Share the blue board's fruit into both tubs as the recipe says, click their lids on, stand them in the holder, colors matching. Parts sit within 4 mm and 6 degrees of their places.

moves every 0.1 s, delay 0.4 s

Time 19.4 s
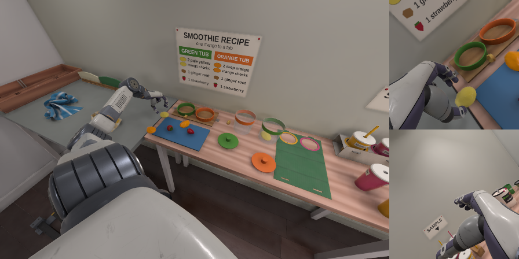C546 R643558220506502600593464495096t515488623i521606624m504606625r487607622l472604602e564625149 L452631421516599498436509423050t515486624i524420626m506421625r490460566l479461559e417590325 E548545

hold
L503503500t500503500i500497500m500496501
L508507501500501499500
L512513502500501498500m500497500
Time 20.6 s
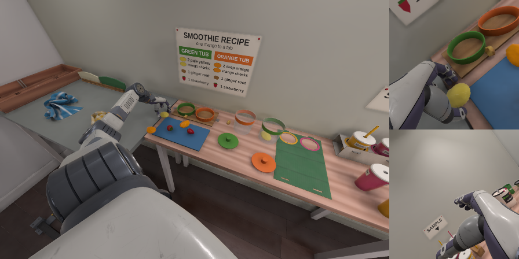C546 R643558220506502600593464495096t515488623i521606624m504606625r487607622l472604602e564625149 L455641422516598491438503421056t515489624i524418626m506417625r490460566l479461559e422592329 E548545

hold
L499500501t500494500i500505500m500505500
L497500501
Li500505500m500505500
Lt500496500i500506500m500505500
Lt500496500i500506500m500505500
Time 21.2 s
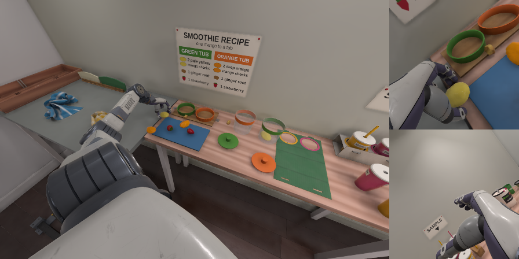C546 R643558220506502600593464495096t515488623i521606624m504606625r487607622l472604602e564625149 L455643422516598491438503421056t515489624i524418626m506417625r490460566l479461559e423592329 E548545

Lt500501500i500501500m500505500
Lm500505500
L500499500t500497499i499503499m500500499
L500494500501500500500t501490499i499506499m500501499r500500499l500499499
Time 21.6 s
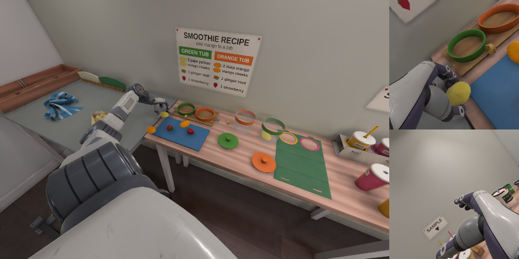C546 R643558220506502600593464495096t515488623i521606624m504606625r487607622l472604602e564625149 L454643423516598491438503421044t515483625i524424626m506424625r490460566l479461559e423592329 E548545

L502488499503501499500t501486498i499507499m500503499r500500497l501500497
L508484496508502499500t501487498l501500497
L515482493512503499500i500507499m500505499r500500497l501500497
L527479490515503499500i500508499r500500497l500500497
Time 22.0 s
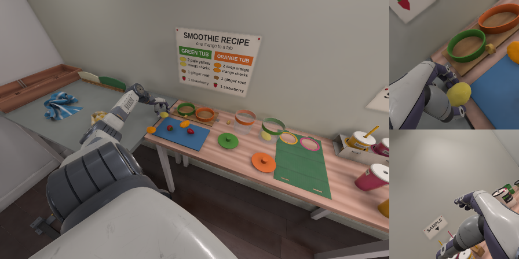C546 R643558220506502600593464495096t515488623i521606624m504606625r487607622l472604602e564625149 L454642423516598491438503421043t515484624i524425625m506426625r490460566l479461559e423592329 E548545

L538478487515503499500
L545480484512503499500r500500497l500500498
L549482484510503500500
L551484484509503501500r499499497l500499498
